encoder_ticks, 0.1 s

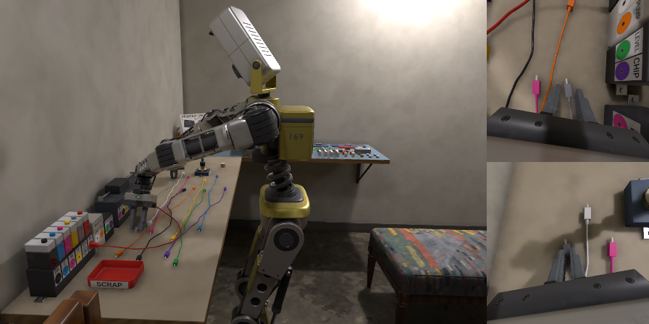R joints 74 46 -121 41 -104 47 -89, 519 -592 17, 14 -51 -85, -96 -27 0, 10. L joints 70 -8 -107 45 -111 86 -37, 498 40 18, 6 42 -91, 99 -13 0, 27. Torso joints 452. Base. Camera 44 1190 579, 5 -96 -26, -100 -6 1
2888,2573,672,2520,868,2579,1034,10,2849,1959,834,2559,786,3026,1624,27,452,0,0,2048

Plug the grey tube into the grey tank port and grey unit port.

2888,2573,673,2520,868,2579,1034,0,2848,1959,833,2559,785,3025,1626,27,452,0,0,2048
